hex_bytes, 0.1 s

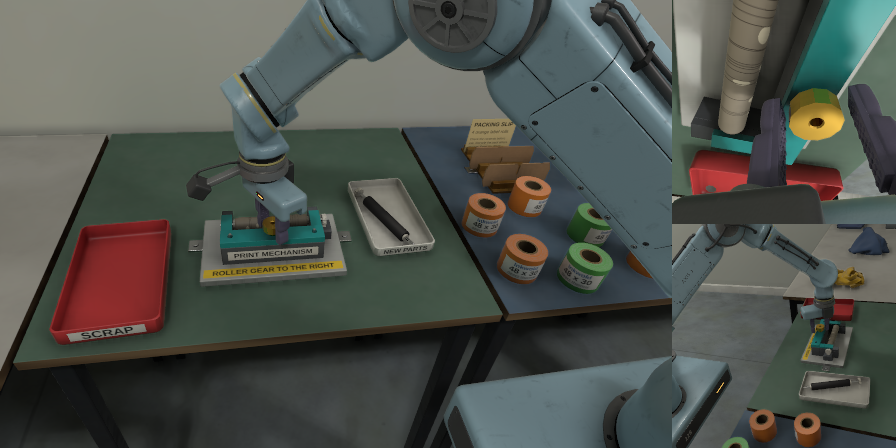R -79 436 523, 0 100 0, 64 0 -77, 38. Camera 510, 4 64 77, 100 -7 0

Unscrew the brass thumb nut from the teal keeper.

8308047FE7FD800ACA787
